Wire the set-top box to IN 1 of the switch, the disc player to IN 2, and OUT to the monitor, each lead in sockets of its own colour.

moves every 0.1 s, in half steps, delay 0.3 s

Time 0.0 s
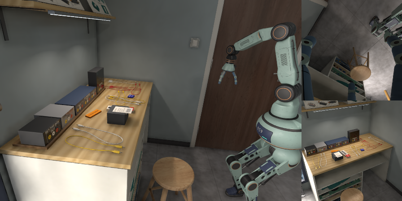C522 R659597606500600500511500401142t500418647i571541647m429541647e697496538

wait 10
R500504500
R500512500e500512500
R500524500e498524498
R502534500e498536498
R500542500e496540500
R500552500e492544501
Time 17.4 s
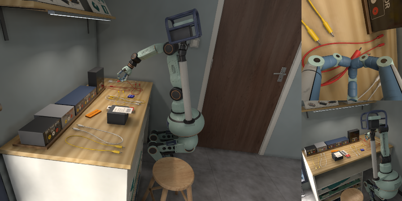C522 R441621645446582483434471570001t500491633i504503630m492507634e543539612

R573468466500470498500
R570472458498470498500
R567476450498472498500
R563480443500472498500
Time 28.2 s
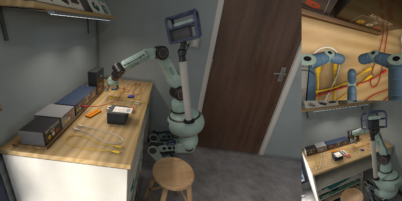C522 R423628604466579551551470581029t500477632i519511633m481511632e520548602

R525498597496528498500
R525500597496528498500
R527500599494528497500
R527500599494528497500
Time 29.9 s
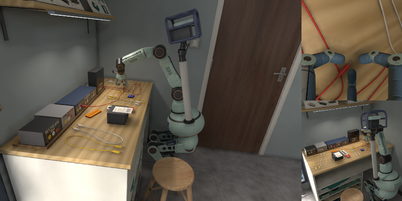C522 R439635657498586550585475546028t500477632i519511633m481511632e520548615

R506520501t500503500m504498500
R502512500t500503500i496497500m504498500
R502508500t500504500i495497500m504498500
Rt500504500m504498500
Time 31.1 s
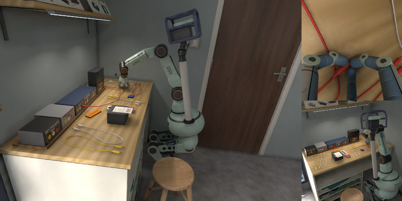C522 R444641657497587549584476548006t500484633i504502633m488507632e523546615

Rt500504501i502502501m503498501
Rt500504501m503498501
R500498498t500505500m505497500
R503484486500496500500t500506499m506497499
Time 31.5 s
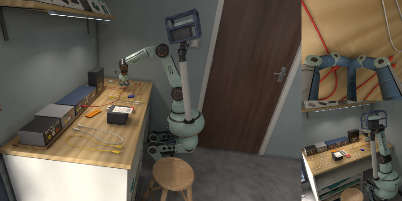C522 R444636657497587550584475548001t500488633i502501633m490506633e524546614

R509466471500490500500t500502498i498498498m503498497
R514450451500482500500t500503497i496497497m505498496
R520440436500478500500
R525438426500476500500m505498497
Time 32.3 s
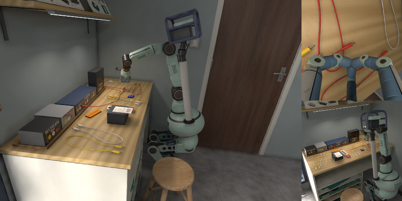C522 R449621640487586549573475563000t500492633i504503633m492504633e541539611

R501470398500474500500i498497498
R495478395500474498500
R493480395498474498500m503498497
R491482395498474500500i498497498
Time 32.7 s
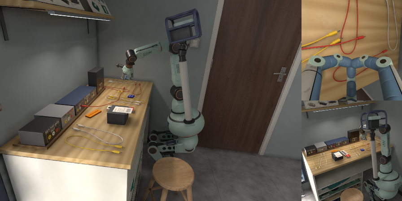C522 R452611620478586545560475576000t500492633i504503632m492504633e548538613

R491482395498474500500
R492482393498474500500
R491484395500474500500t500502498
R491484395500474500500
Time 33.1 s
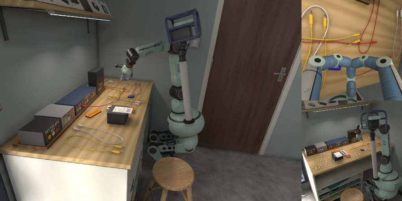C522 R450606597470586540544475586000t500492633i504503632m492503633e544538612

R491484397498474500500i498498498
R487486396498474500500m503499498
R483490396498474500500
R477502398500472500500
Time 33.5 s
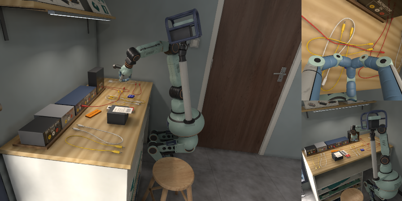C522 R449602574463586534526474593000t500491633i504503632m491503633e538540607

R471514399500472500500t500502499
R467520401498474500500
R464524404498474500500
R464524404498474502500m502499498
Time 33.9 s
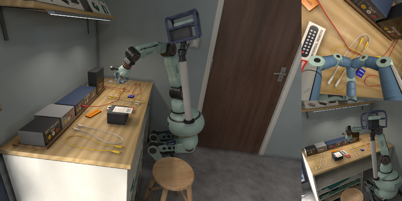C522 R444601551457587526507474596000t500491632i504503632m491503633e530544596

R464524404500474502500i499498499
R462524404500474502500
R462526404498474500500i499498498
R464532406498472500500
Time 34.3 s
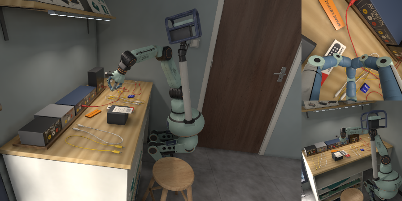C522 R435607526453587516485475596000t500491633i504503632m491503633e522552582

R466538409498472502500
R466548413498474502500
R465558419500474502500t500501499
R460568430500472502500
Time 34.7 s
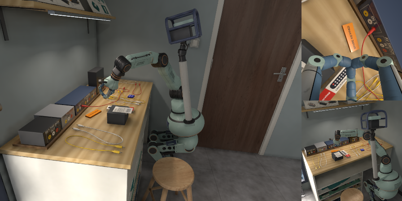C522 R428612508451587507469475592000t500491633i504503632m491503632e514563568

R457576444498472500500
R455576462498476500500
R454574476498480502500
R459556484498486502500t500502499
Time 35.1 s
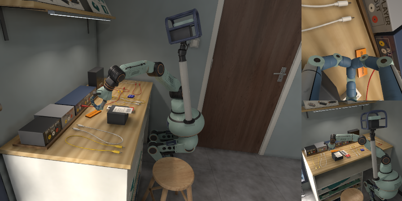C522 R421626491451587497451475583000t500491632i504503632m491503632e507578557

R465536491
R472522494500498500500
R482514496
R490508499m503499498
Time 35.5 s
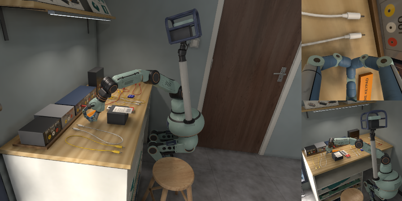C522 R411640486451587490441475577000t500491632i504503632m491503632e502590554

hold
hold
hold
R507490511t500501499i499499499
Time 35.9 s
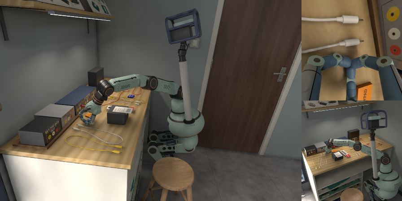C522 R408643485451587490440475576000t500491632i504503632m491503632e500596552

R514478523t500497499i504501500m498501499
R518468544500508500500t500489500i512506501m491505500
R518468564500518500500t500484502i517509501m486508501
R521464580500526500500t500487501
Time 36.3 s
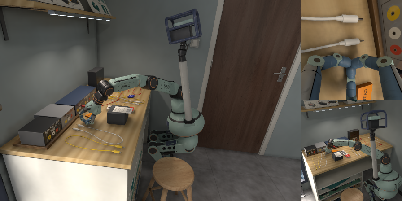C522 R409641486451587490440475576000t500491632i505503632m491503632e501589555

R522460592500532500500m493505501
R521462596500534500500t500498499m498502500
R521464596500534500500i501501500
R521468598502536500500t500501500
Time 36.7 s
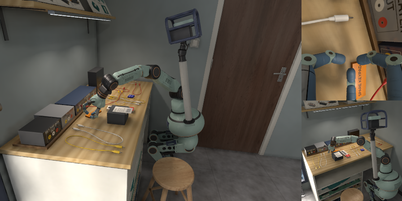C522 R414633504450586499455475586033t500475633i521512633m478511633e506571567

R521472600502536500500
R521482600502534498500i499499500m501500500
R521490602502536498500t500501500
R521496602502536500500
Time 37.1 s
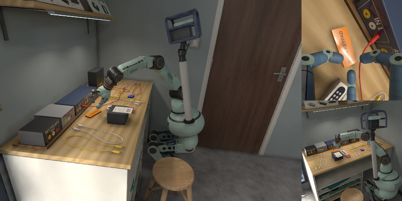C522 R418626523450586510477475594034t500475633i522513633m478512633e512560578

R521498602502534500500
R521500602500534500500
R521500602500534500500
R521500602502534498500
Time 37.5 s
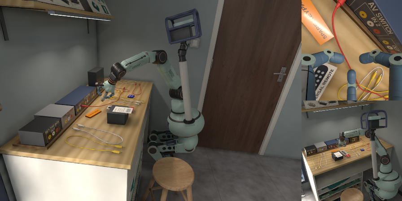C522 R423624546454586523502475597032t500476633i521512633m479512633e517553588

R521500602502536498500
R521500602502536500500
R521500602502534500500
R521500604502534500500
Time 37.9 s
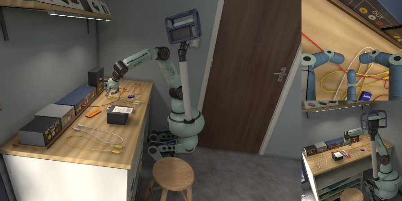C522 R428624569462586534526475593032t500476633i521512633m479512633e521548597

R521500604502534500500
R521504602502536500500
R521508600502534498500
R521516602502534498500
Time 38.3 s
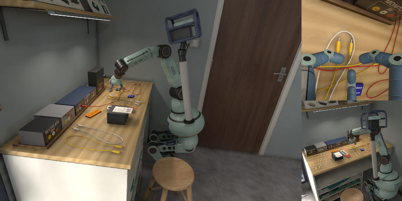C522 R433624596473585544553474581032t500476633i521512633m479512633e526545603

R521522602502536500500
R519526600502536500500
R519528598502534500500
R518526592502530500500
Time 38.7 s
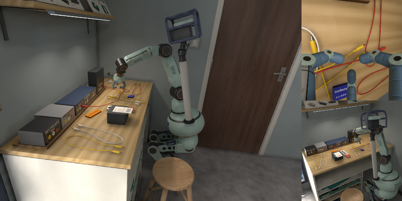C522 R438627615484585550570474567032t500476633i521512633m479512633e526545607

R517524582500528500500
R512518563500522500500
R508512543502514500500
R504506520
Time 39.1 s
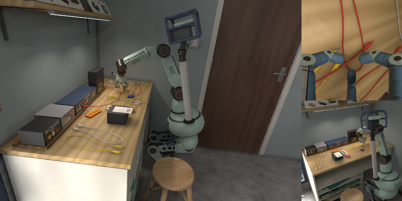C522 R442633636497585552584474547032t500476633i521512633m479512633e524546610

hold
hold
R500500500
R500502502t500504500i496498500m505498500
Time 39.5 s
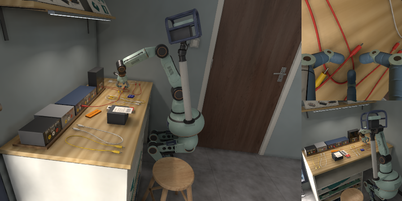C522 R444635644502585553588474539032t500476633i521512633m479512633e522547611

R503514510498500500500
R505528516494498499500t500504500i496498500m505498500
R505532514492496499500t500504500i496498500m504497500
R503528506494494501500i496498500m504497500
R502520502t500504500i496498500m504497500
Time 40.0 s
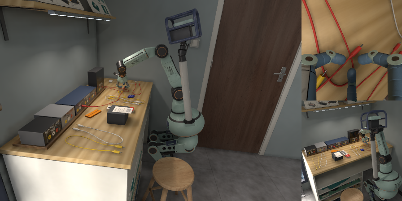C522 R445639647502586550587474541023t500480633i517510633m484510633e522547612

R500512500t500504500i496497500m505497500
R500506500t500504500i496497500m505498500
R500504500t500504500i500499500m505497500
Rt500505500m505497500
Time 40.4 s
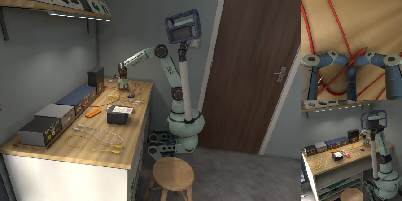C522 R445643647500587549587476543014t500484633i514508633m488507633e522547613

R500502500t500505500m505497500
R500492500t500505500i501501501m505497500
R500480500t500505499m505497499
R498472498t500507499m502499499
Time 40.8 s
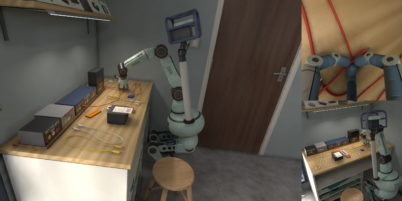C522 R445643647500587549587476544006t500489633i513507632m494504633e522547613

R499468494t500503498i499500500m503498498
R497468490t500508494i492496495m510493492
R497472488t500512490i486492490m516488485
R499484492t500516487i483490486m520486480
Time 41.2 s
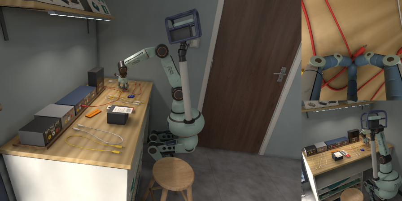C522 R445637646500587549587476544004t500492635i513507633m494505635e524546612

Ri487493489
Ri488493490
hold
R500498498i487494490
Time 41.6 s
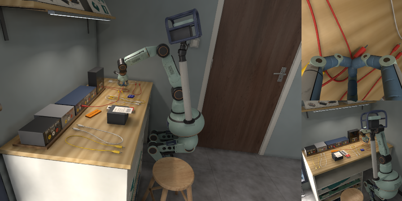C522 R444634645500587549587476544000t500493634i507503629m494505634e525545612

R505484486500494500500
R512468473500488500500
R522448460500482500500i487494489m521486480
R525434448500476498500
